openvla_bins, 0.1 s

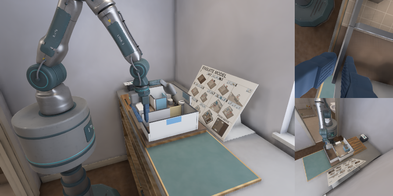R -12 101 854, 8 91 41, 94 -20 26, 14. Base. Camera 562, -7 -91 -41

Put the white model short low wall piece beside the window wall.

118 112 125 127 121 126 39 128 128 128
